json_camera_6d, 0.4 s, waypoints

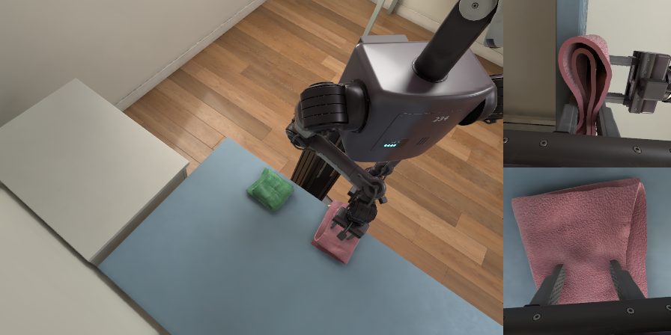R 334 238 1205, -9 49 87, -80 -56 23, 59. L 377 179 1256, -59 67 -44, 9 -49 -87, 20. Base. Camera 1940, 9 -48 -87
{"right": {"position": [0.334, 0.238, 1.205], "rotation": [-0.593, 0.673, -0.442, -0.800, -0.555, 0.227], "gripper": 0.059}, "left": {"position": [0.377, 0.179, 1.256], "rotation": [0.801, 0.554, -0.227, 0.091, -0.488, -0.868], "gripper": 0.020}, "base": [0.000, 0.000, 0.000]}

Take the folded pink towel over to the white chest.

{"right": {"position": [0.334, 0.237, 1.208], "rotation": [-0.592, 0.676, -0.438, -0.801, -0.556, 0.225], "gripper": 0.058}, "left": {"position": [0.376, 0.183, 1.263], "rotation": [0.800, 0.556, -0.225, 0.092, -0.484, -0.870], "gripper": 0.007}, "base": [0.000, 0.000, 0.000]}
